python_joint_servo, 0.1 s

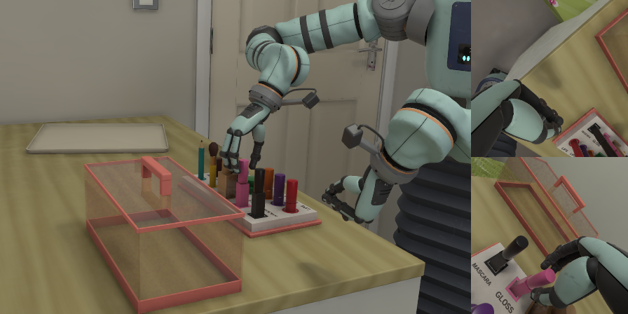R joints 42 67 -46 119 63 -88 93, 486 -268 901, -1 -1 -100, 99 -12 -1, 27, tips 12 20 105, 20 59 105, 5 59 106. L joints 56 13 -23 64 103 -109 151, 539 -35 916, -18 -95 -25, -2 -25 97, 0, tips 10 -33 104, 18 -38 104, 3 -42 105. Torso joints 262. Base. Camera 1196 424 1195, -68 -68 -27, -72 70 4
right.servo_j([0.737, 1.163, -0.801, 2.076, 1.095, -1.537, 1.629])
right.gripper.move(0.027)
right.move_thumb(0.012, 0.020, 0.105)
right.move_index(0.020, 0.059, 0.105)
right.move_middle(0.005, 0.059, 0.106)
left.servo_j([0.984, 0.222, -0.408, 1.122, 1.799, -1.897, 2.638])
left.gripper.move(0.000)
left.move_thumb(0.010, -0.033, 0.104)
left.move_index(0.018, -0.038, 0.104)
left.move_middle(0.003, -0.042, 0.105)
torso.move(0.262)
base.move(0.000, 0.000, 0.000)

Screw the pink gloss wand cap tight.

right.servo_j([0.712, 1.258, -0.785, 2.014, 1.205, -1.129, 0.994])
right.move_thumb(0.012, 0.019, 0.105)
right.move_index(0.020, 0.060, 0.105)
right.move_middle(0.005, 0.060, 0.105)
left.servo_j([0.985, 0.221, -0.408, 1.119, 1.799, -1.897, 2.637])
left.move_thumb(0.011, -0.036, 0.103)
left.move_index(0.018, -0.040, 0.104)
left.move_middle(0.003, -0.041, 0.104)
